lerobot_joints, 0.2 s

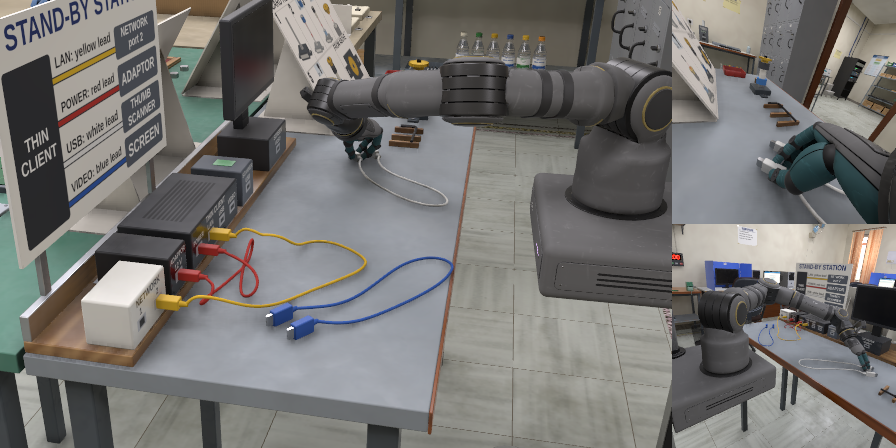R joints -35 81 -72 86 25 57 127, 491 -231 16, 26 -44 -86, -77 -63 9, 4, tips 13 31 104, 18 47 105, 4 47 105. Torso joints 515. Base. Camera 301 1201 552, 14 -89 -43, -99 -16 2
{"j1.pos": -35.4, "j2.pos": 80.7, "j3.pos": -71.6, "j4.pos": 86.2, "j5.pos": 24.8, "j6.pos": 57.1, "j7.pos": 126.8, "grip.pos": 5, "thumb_x.pos": 13.0, "thumb_y.pos": 30.7, "thumb_z.pos": 103.8, "index_x.pos": 17.8, "index_y.pos": 47.3, "index_z.pos": 104.5, "middle_x.pos": 3.8, "middle_y.pos": 47.0, "middle_z.pos": 105.1, "t1.pos": 515.4, "forward.pos": 0.0, "left.pos": 0.0, "turn_left.pos": 0.0}

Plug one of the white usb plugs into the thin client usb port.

{"j1.pos": -37.5, "j2.pos": 75.5, "j3.pos": -73.4, "j4.pos": 88.6, "j5.pos": 24.3, "j6.pos": 58.3, "j7.pos": 124.2, "grip.pos": 0, "thumb_x.pos": 14.0, "thumb_y.pos": 42.7, "thumb_z.pos": 99.8, "index_x.pos": 17.4, "index_y.pos": 37.8, "index_z.pos": 100.8, "middle_x.pos": 3.9, "middle_y.pos": 41.1, "middle_z.pos": 102.5, "t1.pos": 515.4, "forward.pos": 0.0, "left.pos": -0.1, "turn_left.pos": 0.0}
